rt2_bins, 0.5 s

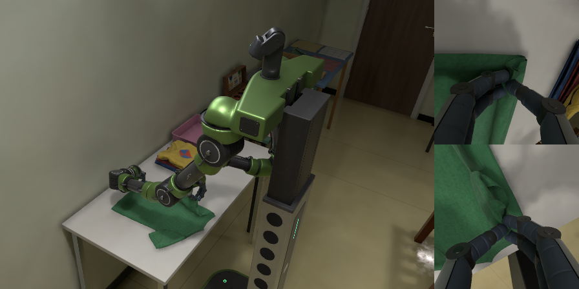R 304 -31 91, -1 -12 -99, -41 -91 11, 0, tips 0 -7 145, 12 4 147, -12 3 147. L 616 -22 29, -1 -55 -84, 11 -83 54, 0, tips 0 7 146, 12 -5 147, -12 -7 147. Base. Camera -401 1190 1328, 38 -74 -55, -86 -50 8

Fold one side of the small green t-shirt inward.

0 129 91 128 143 129 133 255 128 128 128 128 128 128 128 128 128 128 128 128 128 128 128 255 128 128 128 128 128 128 128 128 128 128 128 128
